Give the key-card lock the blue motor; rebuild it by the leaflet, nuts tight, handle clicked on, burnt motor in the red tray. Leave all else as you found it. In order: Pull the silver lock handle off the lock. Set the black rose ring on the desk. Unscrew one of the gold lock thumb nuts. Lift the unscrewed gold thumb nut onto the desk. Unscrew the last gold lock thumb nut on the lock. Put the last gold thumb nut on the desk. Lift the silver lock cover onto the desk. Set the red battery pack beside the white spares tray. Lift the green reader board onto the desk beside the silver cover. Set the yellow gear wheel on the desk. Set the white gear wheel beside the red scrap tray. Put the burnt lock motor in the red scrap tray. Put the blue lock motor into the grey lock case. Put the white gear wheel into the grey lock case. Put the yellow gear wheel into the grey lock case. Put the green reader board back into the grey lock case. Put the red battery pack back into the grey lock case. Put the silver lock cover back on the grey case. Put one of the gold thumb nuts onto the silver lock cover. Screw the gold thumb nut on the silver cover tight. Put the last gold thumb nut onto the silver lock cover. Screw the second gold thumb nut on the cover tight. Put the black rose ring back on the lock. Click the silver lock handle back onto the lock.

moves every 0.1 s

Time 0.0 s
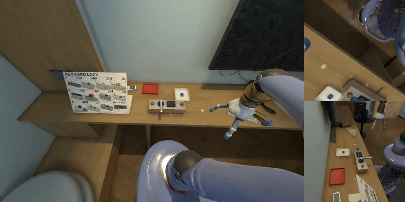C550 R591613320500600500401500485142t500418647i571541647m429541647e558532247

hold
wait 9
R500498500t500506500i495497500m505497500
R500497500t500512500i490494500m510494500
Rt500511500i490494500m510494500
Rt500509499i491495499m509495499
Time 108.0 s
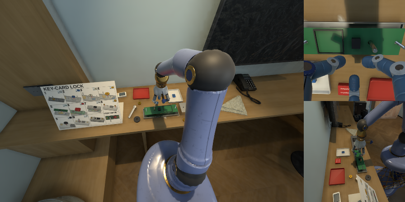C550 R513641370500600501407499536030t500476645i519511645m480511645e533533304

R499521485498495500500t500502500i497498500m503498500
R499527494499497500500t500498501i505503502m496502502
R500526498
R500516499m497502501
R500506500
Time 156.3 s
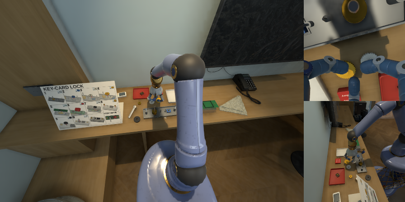C550 R505658386500600500422500562021t500482632i516509633m484509633e527546324

R478523517500508500500
R489521508501504501500
R496513503
hold
R500500500
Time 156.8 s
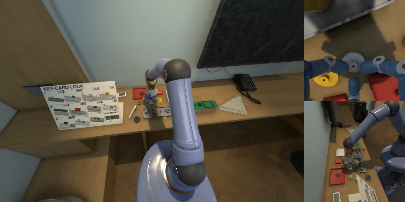C550 R498666391500600500427500568021t500482632i516509633m484509633e522553330

hold
R501501500
R501505500
R501510500
R501511501
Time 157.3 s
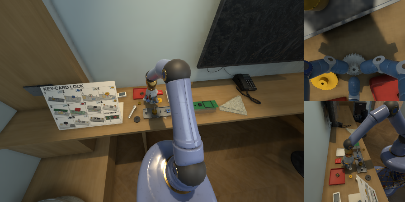C550 R499668391500600500426500568021t500482632i516509633m484509633e522554331

R501510500
R500506500
hold
R500500500
Rt500503500i498499500m503499500
Rt500505500i496498500m505498500
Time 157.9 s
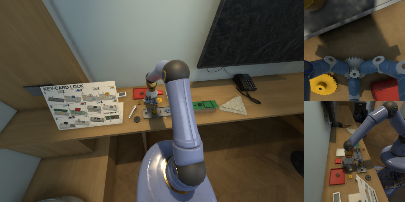C550 R499671391500600500426500568018t500483632i515508632m485508633e522555332

Rt500505500
Rt500504500i496498500m504497500
Rt500499500i499500500m501499500
Rt500501498i497498497m503498497
Rt500503497i495497496m505497496
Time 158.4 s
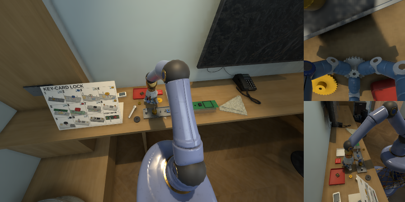C550 R499671391500600500426500568012t500486632i512507632m488506632e522555332

hold
hold
R502488498
R505476495500498500500
R512467488500495500500
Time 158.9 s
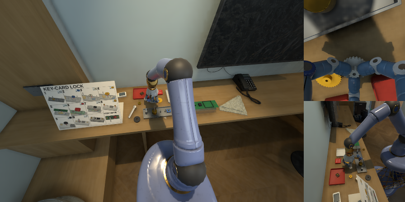C550 R500665389500600501425499566011t500486632i512507632m489506632e523552330

R520466480499492499500
R527469474499489500500
R531475469499486500500
R534483467499485500500
R534490467499485499500
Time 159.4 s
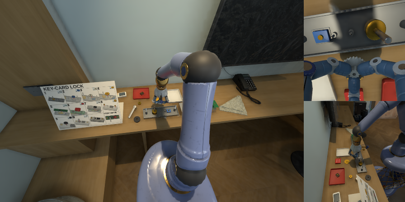C550 R516652375499600501412499548011t500486632i512507632m489506632e533539314

R529502472499488499500
R522513478499490500500
R514519487499494500500
R507520494
R502513498499499499500
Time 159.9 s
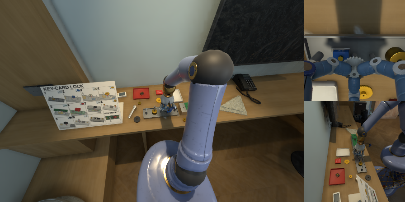C550 R524659367500600500407500536011t500486632i512507632m489506632e537537311

R500505499
R500500499500500500500
hold
hold
R500500500501500501500
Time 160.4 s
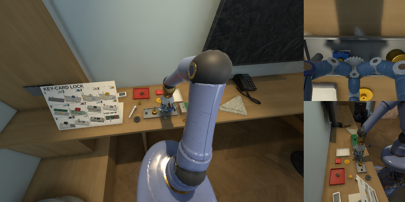C550 R524659367500600500407500536011t500486632i512507632m489506632e537537312

R500502500
R500503500501500501500
R500505500i497497498
R500505500
R500505500
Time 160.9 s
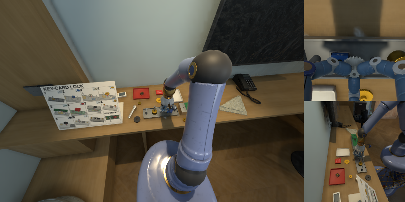C550 R524661367499600501407498536011t500486632i512506632m489506632e538538312

R500505500
R500506500
R500506500
R500505500
R500505500
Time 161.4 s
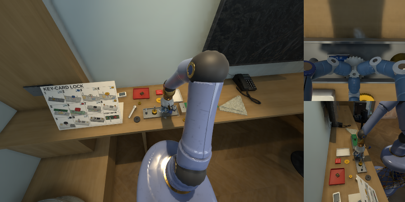C550 R524664367499600501407498536011t500486632i512506632m489506632e537539315

R500505500
R500505500
R500505500
R500500500
hold
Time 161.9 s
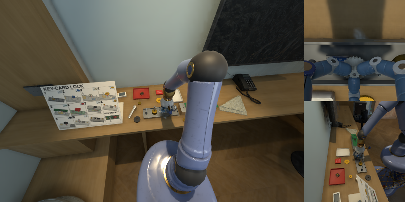C550 R524666367499600501407498536011t500486631i512506631m489506632e537539315

hold
hold
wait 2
R500499499t500502500i498498499m502499499
Rt500501500i499500500m501500500
R500499500t500499500i501500500m499500500
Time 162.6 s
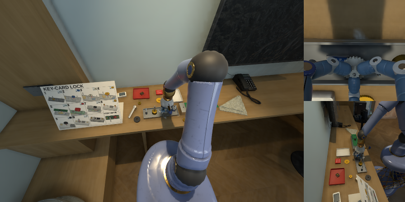C550 R524665367499600501407498536012t500486632i513506632m488506632e537539315

Rt500498499i501501499m499501499
R500499500t500498499i502501499m498501499
R500496500t500498500
R500487501m498501500
R499478504i501501501m498501501
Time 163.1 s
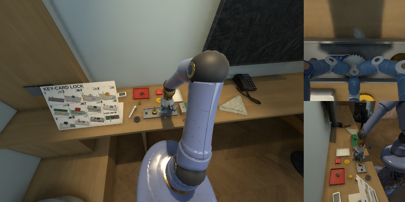C550 R524664367499600501407498536017t500483632i515508631m486508631e537538314

R495479513500499500500t500499501i501501501m498501501
R492486524500497499500
R488497536499496499500
R485505543499495499500t500499500m499501500
R484512546500495499500
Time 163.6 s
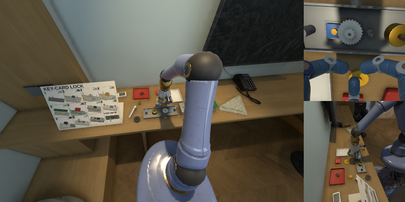C550 R519658381500600500405500531020t500482633i516508632m484509632e536543320

R485515544500495499500
R489518532
R494519519501498500500
R497512507
R499504502
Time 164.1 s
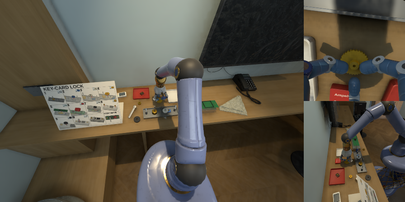C550 R514666395500600499403501526021t500481632i516508632m484509632e533554333

hold
hold
R501506501
R501511501500499501500
R500513501
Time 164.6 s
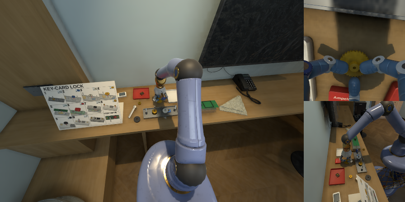C550 R514669396500600500403500525021t500481632i516508632m484509632e533555334

R500510500
R500506500
hold
R500501500t500503501i498499501m502499501
Rt500505501i496498501m504498501
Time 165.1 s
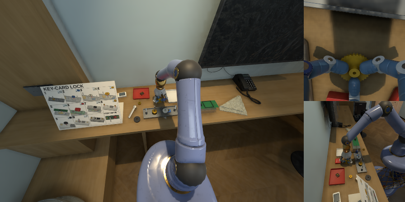C550 R514671396499600500403499525020t500482632i515508632m484509632e533557335

hold
Rt500504500i498499500m504497500
Rt500499500i501501500m505497500
Rm502499500
Rt500502498i496498498m502499498
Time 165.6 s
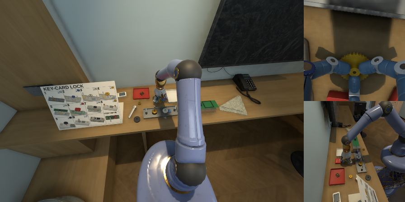C550 R514671396499600500403499525013t500485633i514508632m489506633e533557335

Rt500505497i493496496m504498496
hold
Ri495497497
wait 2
R500488497i496496498
R500475492
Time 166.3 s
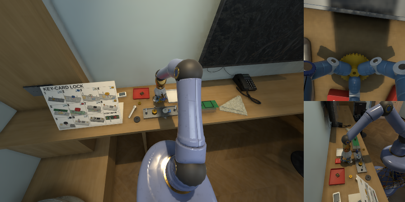C550 R514668395499600500403499525011t500486632i512507632m489507632e533556334

R501465482
R501461472
R502462464500499500500
R502467459
R502476458499499500500
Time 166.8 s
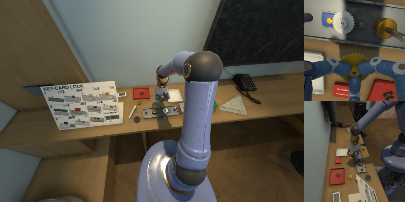C550 R515650379499600502403499524011t500486632i512507632m489507632e535540316

R501487460499498500500
R501505468i495497496m503497498
R501521477
R501529488
R501527495
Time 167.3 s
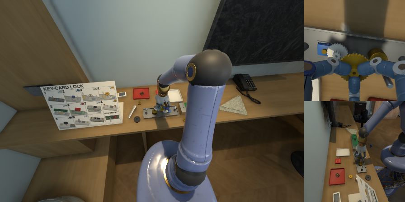C550 R516657366499600501403499523011t500486632i512507632m489506632e535536309

R500517499
hold
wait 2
R500500500
hold
R499500500
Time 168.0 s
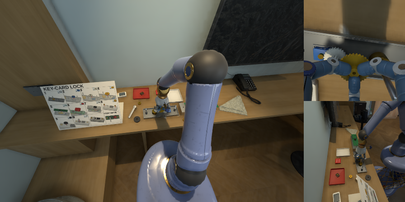C550 R516660366500600501403499523011t500486632i512507632m489506632e535537312

R499502500
R499504500
R500505500
R500505500
R500505500
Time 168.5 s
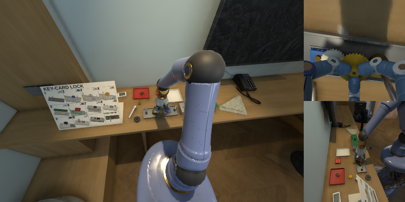C550 R515662366499600501403499523011t500486632i512507632m489506632e534538313

R501505500
R501505500i496496497m503497498
R500505500
R500505500
R500505500
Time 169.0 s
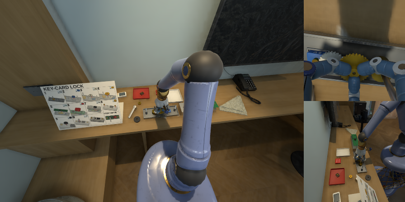C550 R515664366499600501403499523011t500486632i512507631m489506632e534539315

R500500500
hold
hold
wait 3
R501499500t500502499i498498499m502498499
Rt500501500i499500500m501500500
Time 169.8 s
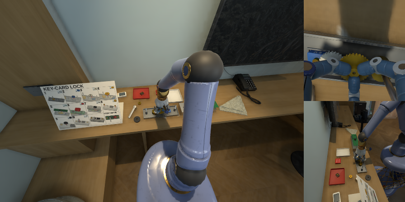C550 R516664366500600501403499523012t500486632i512507632m489506632e534539315

R500499500t500499500i501500500m499500500
Rt500498500i501501500m499501500
R500498500t500498499i502501499m498501499
R500497500t500498499m498501499
R500492500m498501500
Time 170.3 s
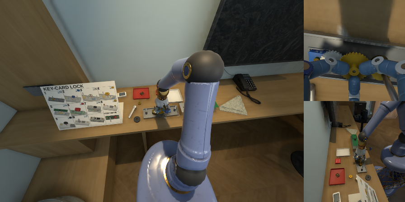C550 R515663366500600501403499523017t500483632i514508631m486508632e534539314

R500486500t500499501i501501501m498501501
R500484499t500499501m498501501
R500486499i501501501
R500492500m499501500
R500497500
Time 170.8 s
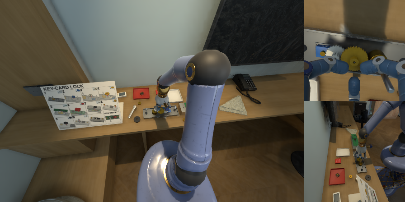C550 R515657366499600501403499523020t500482632i516509632m484509632e535536310

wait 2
Rt500497503i503501503m498501503
Rt500484511i514508511m486508511
Rt500464516i534519517m466519517
Rt500452511i546527511m453527511
Rt500459503i540523502m460523502
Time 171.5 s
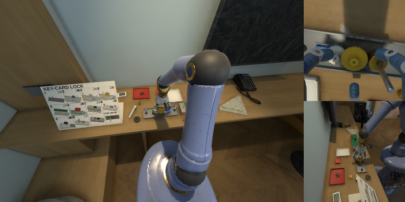C550 R515657366499600501403499523093t500446649i548527650m452527650e535536310

Rt500472498
hold
Ri503502499m497502499
hold
R500497500t500507500i496498500m504498500
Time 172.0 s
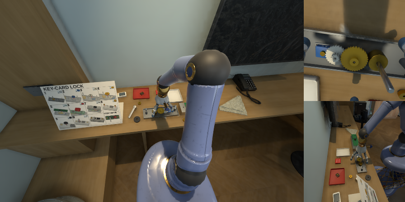C550 R515657366500600501403499523142t500418647i571541647m429541647e535536310

R501491500t500512500i490494500m510494500
R504485500t500511499i490494499m510495499
R508481501t500508499i491495499m509495499
R514481502t500506500i491495500m509495500
R521483503500501500500t500505500i489494500m510494500
